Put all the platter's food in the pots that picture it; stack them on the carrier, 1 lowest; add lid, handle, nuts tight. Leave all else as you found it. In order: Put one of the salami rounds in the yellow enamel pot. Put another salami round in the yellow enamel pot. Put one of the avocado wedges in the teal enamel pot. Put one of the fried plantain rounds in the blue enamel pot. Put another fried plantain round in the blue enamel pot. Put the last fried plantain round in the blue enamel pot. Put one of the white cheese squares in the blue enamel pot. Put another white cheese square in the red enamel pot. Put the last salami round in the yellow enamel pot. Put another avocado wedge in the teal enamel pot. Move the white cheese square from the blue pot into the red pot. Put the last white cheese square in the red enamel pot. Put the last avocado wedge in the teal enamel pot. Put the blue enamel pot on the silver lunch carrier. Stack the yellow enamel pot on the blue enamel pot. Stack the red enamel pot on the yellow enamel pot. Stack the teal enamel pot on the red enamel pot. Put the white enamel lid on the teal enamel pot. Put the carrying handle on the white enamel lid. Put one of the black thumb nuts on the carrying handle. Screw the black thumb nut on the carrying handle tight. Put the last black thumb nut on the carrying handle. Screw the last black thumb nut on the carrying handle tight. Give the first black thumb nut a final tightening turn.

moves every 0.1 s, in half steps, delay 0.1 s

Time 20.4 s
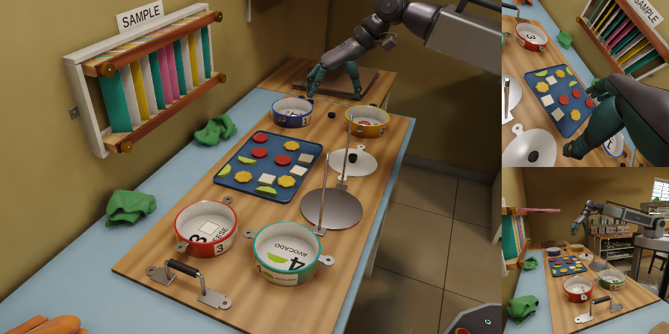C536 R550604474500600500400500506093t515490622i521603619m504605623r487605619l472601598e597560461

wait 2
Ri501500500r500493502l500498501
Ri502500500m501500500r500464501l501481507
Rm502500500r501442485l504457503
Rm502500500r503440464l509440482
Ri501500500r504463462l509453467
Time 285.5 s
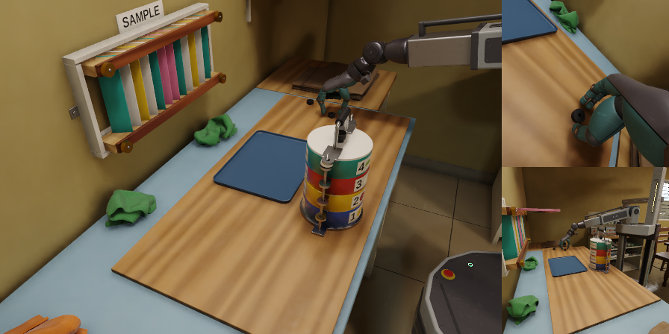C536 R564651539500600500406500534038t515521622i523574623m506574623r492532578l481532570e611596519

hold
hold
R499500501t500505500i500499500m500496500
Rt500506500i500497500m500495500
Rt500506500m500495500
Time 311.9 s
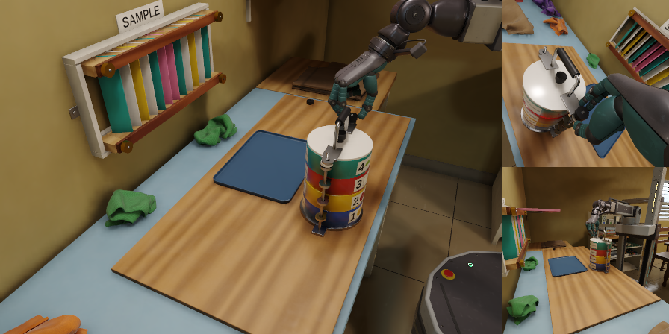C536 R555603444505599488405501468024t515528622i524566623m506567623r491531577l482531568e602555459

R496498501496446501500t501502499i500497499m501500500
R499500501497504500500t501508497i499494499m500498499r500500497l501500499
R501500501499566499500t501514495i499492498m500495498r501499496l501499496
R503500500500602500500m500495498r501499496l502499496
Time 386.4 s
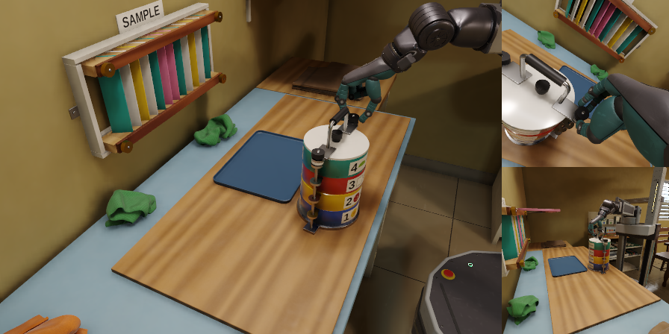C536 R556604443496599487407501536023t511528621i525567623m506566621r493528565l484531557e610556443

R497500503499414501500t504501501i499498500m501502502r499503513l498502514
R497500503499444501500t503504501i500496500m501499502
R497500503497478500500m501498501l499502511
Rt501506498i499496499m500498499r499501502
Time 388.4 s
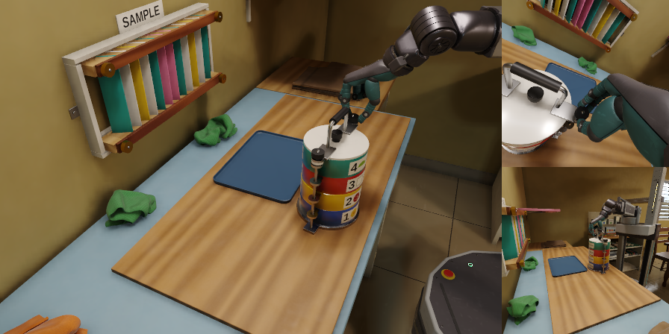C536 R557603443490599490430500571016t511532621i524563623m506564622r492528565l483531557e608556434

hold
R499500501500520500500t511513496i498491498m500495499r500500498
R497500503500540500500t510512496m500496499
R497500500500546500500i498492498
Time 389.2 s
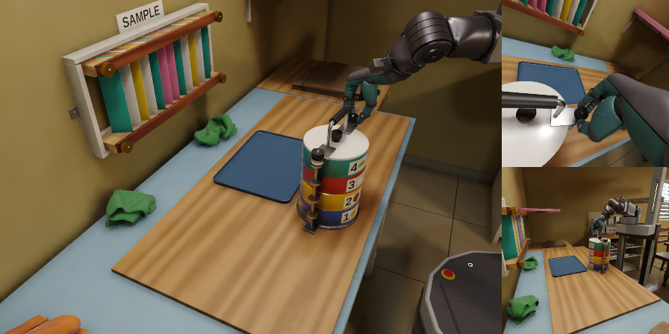C536 R557603443487599494459500591017t511532621i524563623m506563622r492529564l483531556e602556426

Ri498491498
R497500503499504499500
R496502501499522499500
R496502501500540500500
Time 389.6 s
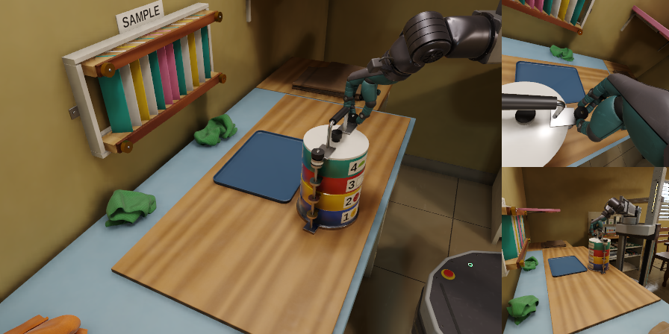C536 R557603443487599494462501592016t511531621i524563623m506563622r492529564l483531556e602556426

R496502501500550500500
R497502500500552500500
R496502501501552499500t509512496i498492498m500499499
R496502501500550497500
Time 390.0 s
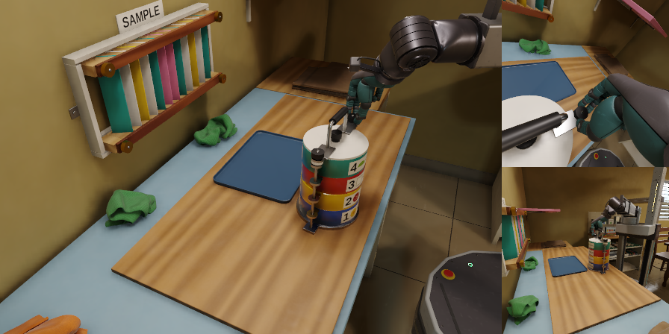C536 R557604443486599500501500600017t512531622i524563623m506563622r492529564l483531556e591556420

R496502501499532499500m500499500
Rt511514496i498491498m500497500
Rt512516495i498489498m500496499
Rt512515495
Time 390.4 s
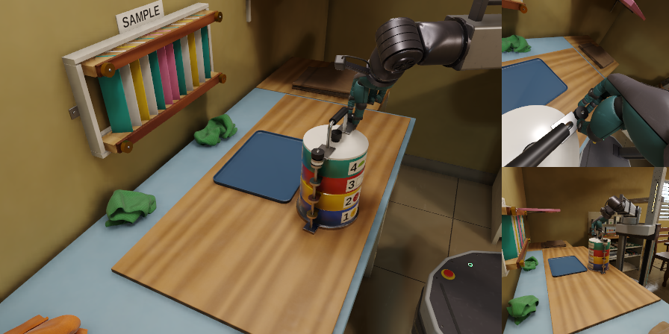C536 R557604443486599502515500599016t513532621i524564623m506562622r492529564l483531556e587556419

Rt510514495i498490498m500498499
Rt507510497i499493499m500499500
Rt502504499i500498500r500500499
Rt500500499i500501500m500501500r500500499
Rt500499500r499500500
R497502503500490500500i500501500m500501500r499500500
R497500505500450500500t501499500i500501500m500502500r500500499
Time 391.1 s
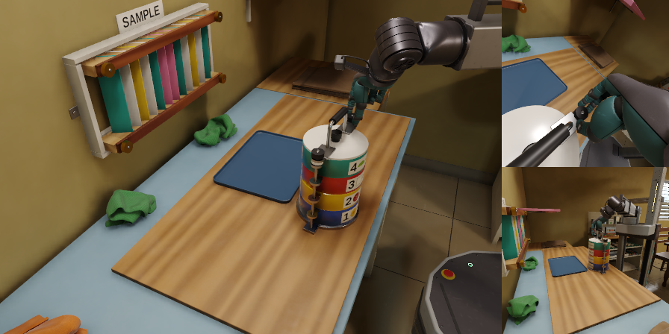C536 R556604443486599502514500599019t511530621i524565623m505563622r492528564l483531557e588556419

R495500507499408499500t502497500i500503500m500504500r500500499
R497502508497388500500t502495500i500506500m500505500r500500503l500499504
R498500507499382501500t502496500i500504499r500499505l500500505
R498500504499380501500t502497500i500502499m501502500r499502509l500500506
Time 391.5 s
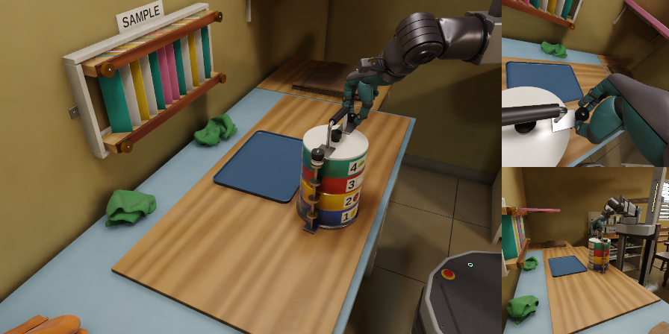C536 R556604443490599492450502587028t514526621i524569624m505568622r492528566l483531558e605556431

R497500503499382501500t501500500l500500506
R496498504497382503500r500501504l500501508
R496498504497382503500m500499500r500502505l500502508
R496500504497382503500t500504500i500498500m500496500
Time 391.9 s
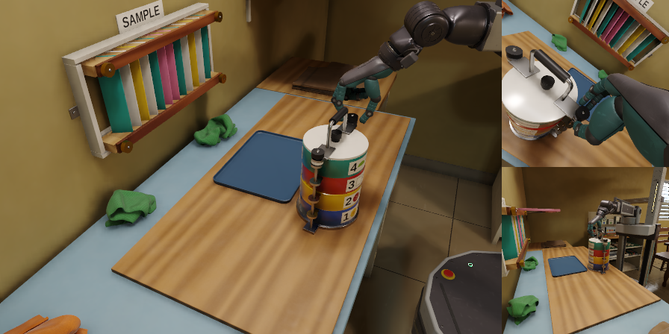C536 R556604443500599487401502517029t515525621i524570623m506569622r492530575l482531567e608556451

R496500501497390503500i500497500l500501503
R496498501497430503500t500504500m500496500
R497498500496474501500t500503500i500497500m500501500
R500500500497494500500t500498500
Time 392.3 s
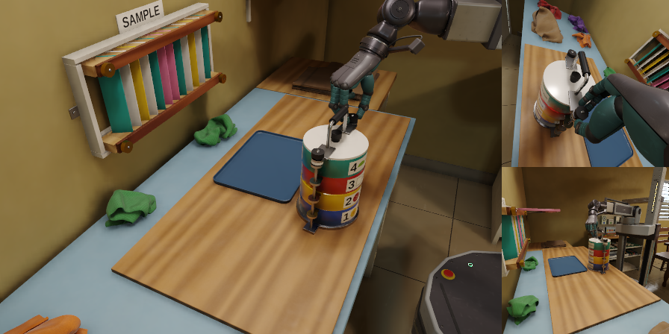C536 R555604443506599488411500455023t515528622i524567623m506566623r491532579l482532570e600556462

R500500500499502499500i500497500
R500500500500526500500i500497500
R501500501500550500500t500501500i499500500
R501500501500560500500t501515496i499495499m500493498r500499497l501500499
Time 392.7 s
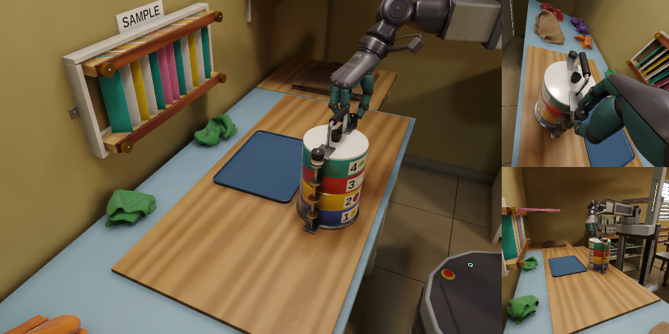C536 R555604443506599487408500461025t515526622i524565623m506568623r491532579l482532570e601556460

R500500503500562500500t503529489i498487497m499486495r500499496l501499496
R500500503500562500500t505535483i498482494m499482492r500499496
R499500501501558501500t506532484m499486494r500499496l502499496
R497498503501536501500t509532484i496482494m500485493r500499496l502500496
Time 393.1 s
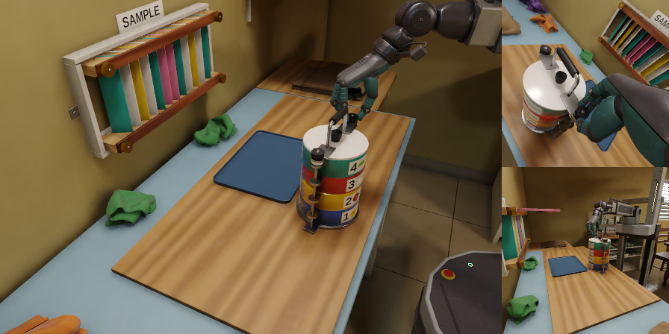C536 R556604443499599485401501511015t511533620i525562622m506563621r492531575l483531566e610556449

R497498503t511530486i496485495m500485494r500499496l501500496
Rt512527488i497486496m500486494r500499496l501499496
Rt512523490i498489497m499489496r500499496l500499496
R497500503500506500500t512517494i498492498m499492497r500499496
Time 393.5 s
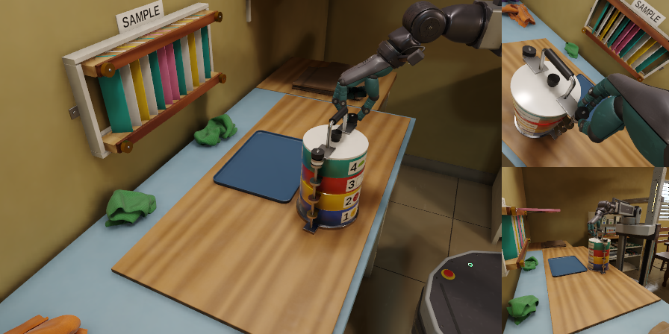C536 R556604443497599486402500522015t509532621i525562622m507563622r492529571l484530561e610556447

R499500501499526499500t512514496i497494499m499494498r500499496l500500498
R500500503499550499500t512512497i498495499m500495498r500499496l500501498
R499500501500562500500t511510497i498495498m500496498r500500496
R499500501501564499500t510508498i498495499m500498500
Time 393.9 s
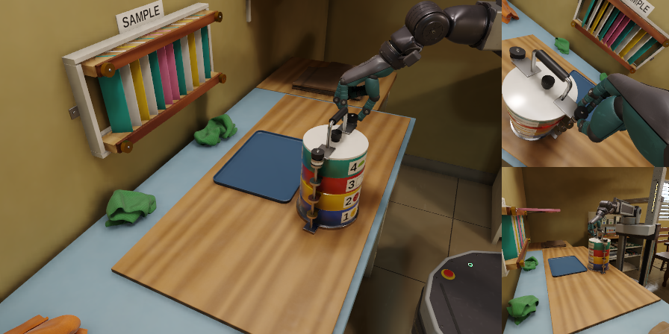C536 R556603444494599487411500545016t510532621i524564623m506562621r492528567l483531557e610556441

R497502497501562499500i498493499m500501501r500500497
R497502497500558500500t511512496i498491498m500498499r500501498
R496502498500538500500t510514495m500496498
R497502500t510513496i499492498r500500498
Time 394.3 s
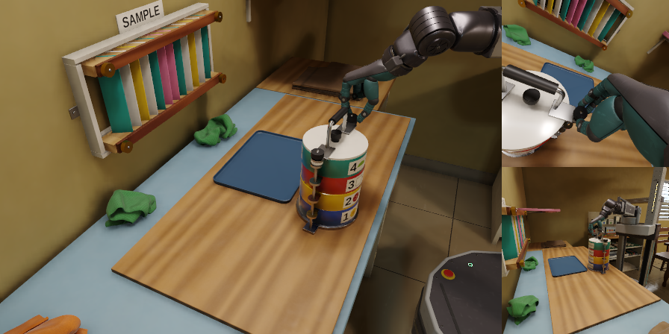C536 R556603444489599491437500578016t512531621i523564623m506561621r492529565l483531557e606556432

hold
Rt512514495
R496502501499504499500i498492498
R494502500499526499500
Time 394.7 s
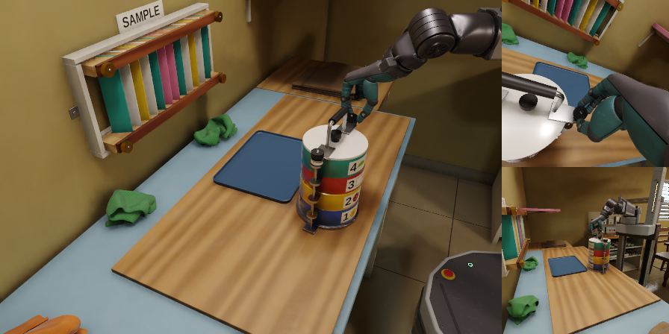C536 R556603444489599491440500580015t512532621i524564623m506561621r492529564l483531557e606556431

R493502498500550497500i498491497
R495502497501562499500
R495502497500564500500
R495502497499564499500t514514495i498488497m500497499
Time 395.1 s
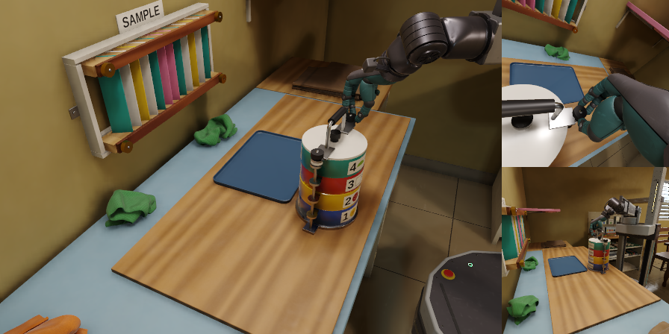C536 R556603444486599496471500596012t511535620i524565623m506559620r492529564l483531557e600556426

R495502497500558497500i497487497
R495500497500538497500t506513496i498489498m500498500
Rt504510497
Rt501505498i500490498
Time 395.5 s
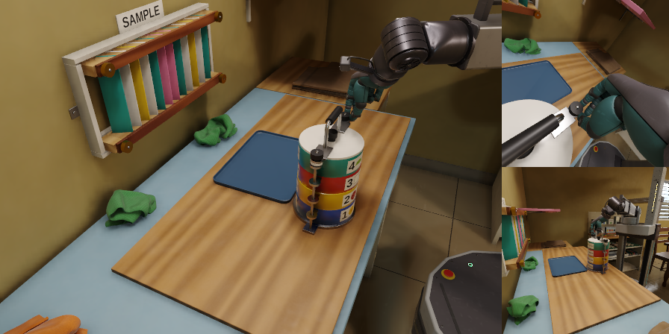C536 R556604444486599501505500600004t514541619i523566623m506556620r492529564l483531557e590556420

Rt502500500i500490498m500502501
Rt502498501i499492499
Rt502495502i499495499m500506502r499500502l500500502
Rt502488503i499501500m500510502r500499506l500500508
R499502499t501484503i500506500m500513502r499501509l500501512
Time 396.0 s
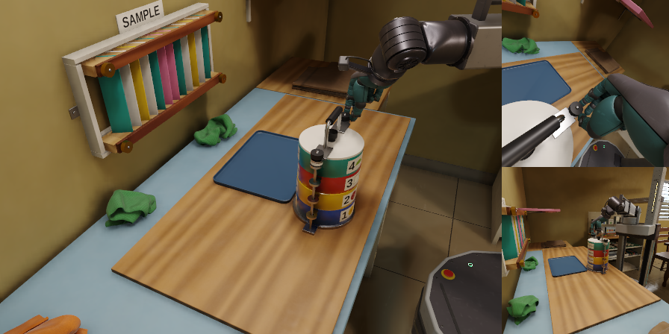C536 R556603444486599501505500600009t514539620i524566623m506560621r492529565l483531558e589556420

Rt501486502i500508500l500501507
Ri500507499r500501504
Rt500497500i500501499r500501503l500501502
hold
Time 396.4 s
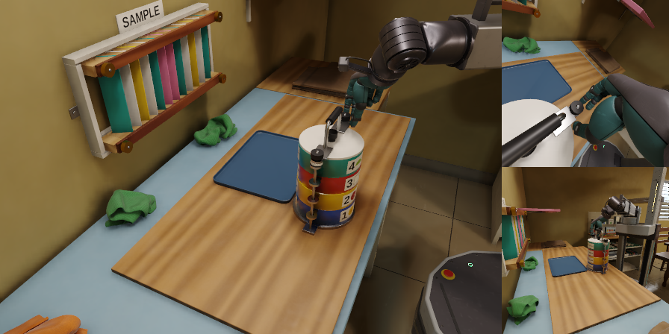C536 R556604443486599501505500600034t515524622i524574623m506571623r492530575l482531566e589556420

R499496501i500498500r500502503l500501505
R499472501l500501502
R498448504t500498500i500501500m500502500l500500502
R500442506500494500500t500495500i500504500m500505500l500500501
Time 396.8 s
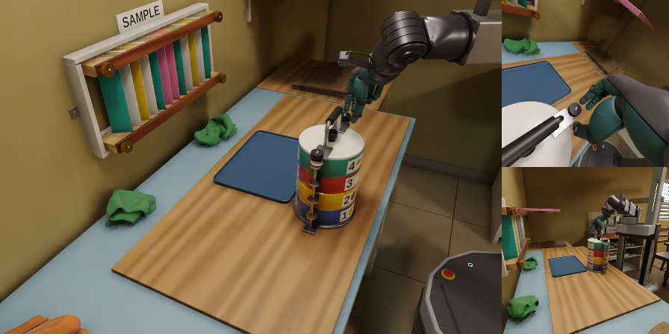C536 R556598443487599501505500600034t515523622i524572623m506572623r492532578l482533569e589551420

R500448508500488500500t500492500i500508500m500508500
R499464511501478499500t500490500i500510500m500510500
R499480511503468497500t500489500i500511500m500511500
R499488514503464497500t500488500i500510500m500511500
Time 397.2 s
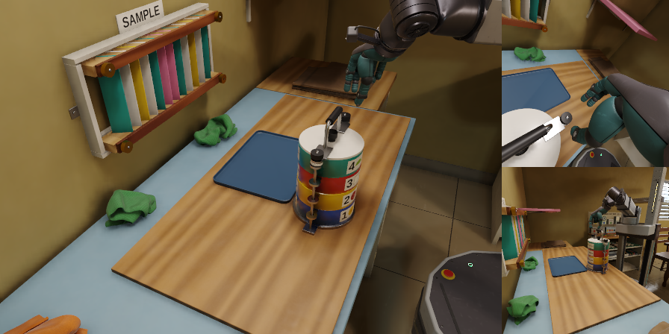C536 R556590445488599500489499599056t515513622i524583623m506583623r492532578l482532570e593544423

R499488514502464496500t500488500i500510499m500511500
R499488514500464497500t500489500i500510498m500511500
R501488516501464499500t500489500i500510498m500511500
R501488516503462497500t500489500i500510497m500511500
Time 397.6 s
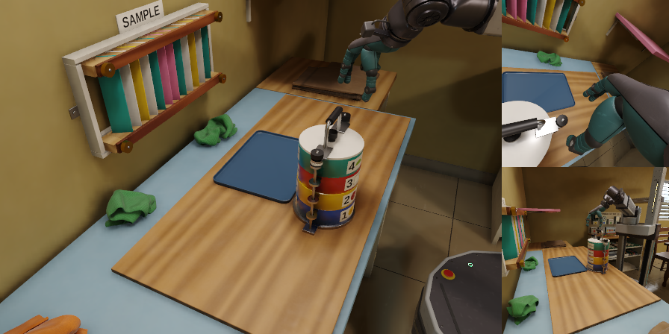C536 R556587447490600498462498593084t515498622i524596621m506597623r492532578l482532570e599542428

R499486514503462497500i500507498
R499486514501464499500
R501488516501464499500
R501490516501464499500
